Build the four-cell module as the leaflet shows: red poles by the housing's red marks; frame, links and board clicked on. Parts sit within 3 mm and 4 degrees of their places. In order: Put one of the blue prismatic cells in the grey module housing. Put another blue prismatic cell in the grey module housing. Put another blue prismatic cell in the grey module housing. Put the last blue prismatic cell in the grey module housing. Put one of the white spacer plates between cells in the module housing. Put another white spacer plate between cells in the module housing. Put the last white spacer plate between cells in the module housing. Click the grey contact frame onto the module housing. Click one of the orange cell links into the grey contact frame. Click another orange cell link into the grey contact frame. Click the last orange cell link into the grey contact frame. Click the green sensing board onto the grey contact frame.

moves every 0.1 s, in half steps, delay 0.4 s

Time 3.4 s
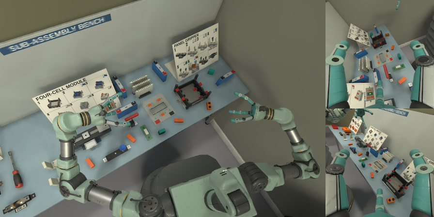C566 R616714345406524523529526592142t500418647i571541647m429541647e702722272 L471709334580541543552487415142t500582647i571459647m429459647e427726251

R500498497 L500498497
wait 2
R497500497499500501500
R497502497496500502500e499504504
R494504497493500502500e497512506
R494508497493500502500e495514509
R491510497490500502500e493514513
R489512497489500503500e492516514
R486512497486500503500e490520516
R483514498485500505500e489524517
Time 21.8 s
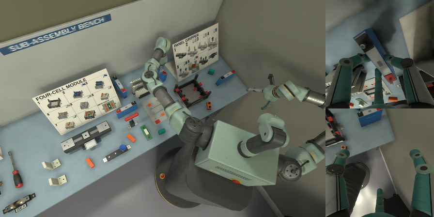C566 R671730378506592539595507469142t500418647i571541647m429541647e727667316 L524780452500600499579500561034t500519648i521482645m477482645e506717383

L575378453499452501500
L593398440499438501500e512456511
L606414433499428504500e516456512
L612434427499418504500e523462516
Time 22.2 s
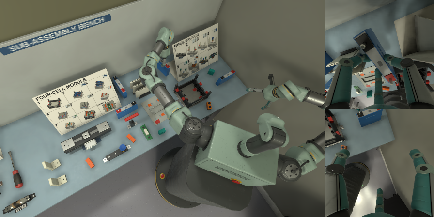C566 R671730377506592539595507469142t500418647i571541647m429541647e727667316 L527758450499600500571501570034t500519648i521482645m477482645e504707383

Re499502504 L616450425499414504500e532466519
L617470424499412504500e539482523
Re497500503 L617486424500412506500e549490527
L619508422500416506500e556512531
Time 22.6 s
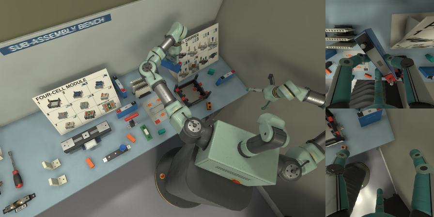C566 R671730377506592539595507469142t500418647i571541647m429541647e727667316 L542742441498600499541502591034t500519648i521482645m477482645e504699384

L616530425502422504500e562522531
L605558431502434504500e560546527
L589580441500446503500e558560523
L561590459500462503500
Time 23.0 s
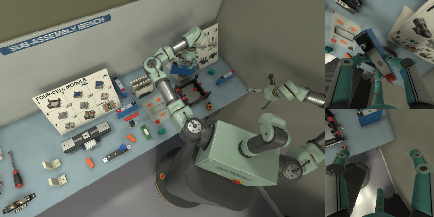C566 R671730377506592539595507469142t500418647i571541647m429541647e727666316 L562738428496600498490502600034t500519648i521482645m477482644e509695387

L536584474500476500500
L515560487
L504536493
hold
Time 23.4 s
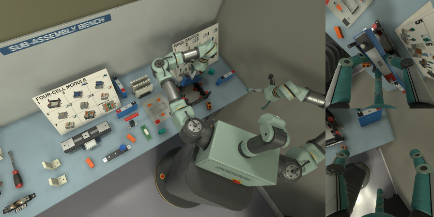C566 R672730377506592539595507469142t500418647i571541647m429541647e727666316 L579750417494600496454500589034t500519648i521482645m477482644e518702391

L500500497
hold
hold
hold
